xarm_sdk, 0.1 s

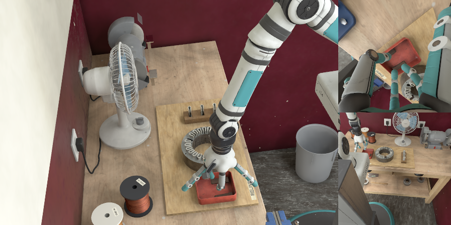R 526 60 109, 9 -1 -100, -5 -100 0, 37, tips 0 -26 147, 113 -37 129, 15 21 147, -16 21 146, -113 -37 129. Camera 707 1025 1288, -4 -75 -66, -99 13 -9
arm.set_servo_cartesian([526.3, 60.2, 109.0, 179.8, -5.0, -2.6])
arm.set_gripper_position(197)
arm.move_thumb(0.0, -26.3, 146.7)
arm.move_index(112.7, -36.9, 129.2)
arm.move_middle(15.1, 21.4, 146.7)
arm.move_ring(-15.5, 21.5, 146.2)
arm.move_little(-112.7, -36.6, 129.1)

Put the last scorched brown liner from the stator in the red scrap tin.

arm.set_servo_cartesian([520.3, 41.4, 122.9, 180.1, -0.4, -9.0])
arm.set_gripper_position(198)
arm.move_thumb(0.0, -26.7, 146.5)
arm.move_index(112.6, -36.2, 129.9)
arm.move_middle(15.3, 22.0, 146.7)
arm.move_ring(-14.9, 20.8, 146.2)
arm.move_little(-112.8, -36.9, 129.9)
